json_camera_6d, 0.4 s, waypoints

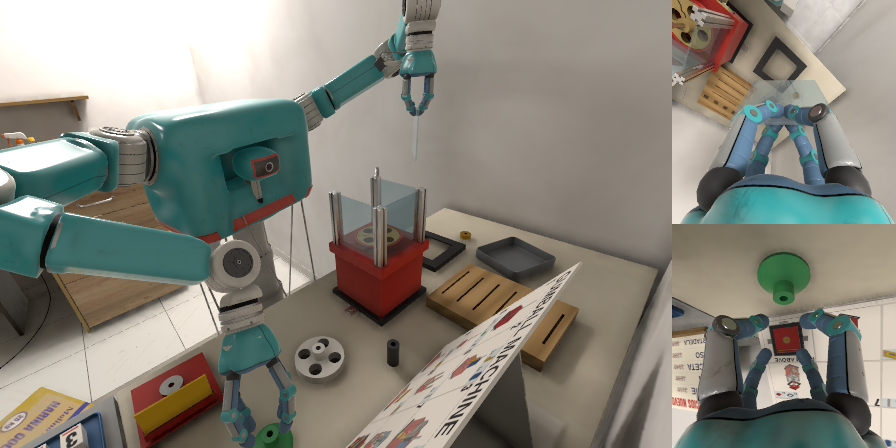R -93 265 405, 28 95 -16, 83 -32 -46, 47, tips 0 -30 123, 31 0 123, 0 30 123, -30 0 123. L 195 -275 738, 7 89 45, -58 -32 74, 1, tips 0 8 122, 8 0 122, 0 -7 122, -7 0 122. Base. Camera 484, -7 -89 -45
{"right": {"position": [-0.093, 0.265, 0.405], "rotation": [0.487, 0.008, 0.873, 0.829, -0.320, -0.459], "gripper": 0.047, "thumb": [0.000, -0.030, 0.123], "index": [0.031, 0.000, 0.123], "middle": [0.000, 0.030, 0.123], "ring": [-0.030, 0.000, 0.123]}, "left": {"position": [0.195, -0.275, 0.738], "rotation": [-0.808, 0.316, -0.498, -0.585, -0.324, 0.743], "gripper": 0.001, "thumb": [0.000, 0.008, 0.122], "index": [0.008, 0.000, 0.122], "middle": [0.000, -0.007, 0.122], "ring": [-0.007, 0.000, 0.122]}, "base": [0.000, 0.000, 0.000]}

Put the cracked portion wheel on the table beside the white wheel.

{"right": {"position": [-0.059, 0.125, 0.412], "rotation": [0.426, 0.002, 0.905, 0.846, -0.354, -0.398], "gripper": 0.047, "thumb": [0.000, -0.030, 0.123], "index": [0.031, 0.000, 0.123], "middle": [0.000, 0.031, 0.123], "ring": [-0.030, 0.000, 0.123]}, "left": {"position": [0.195, -0.275, 0.738], "rotation": [-0.808, 0.316, -0.498, -0.585, -0.324, 0.744], "gripper": 0.000, "thumb": [0.000, -0.008, 0.111], "index": [-0.019, -0.003, 0.100], "middle": [0.000, 0.021, 0.099], "ring": [0.020, -0.003, 0.100]}, "base": [0.000, 0.000, 0.000]}
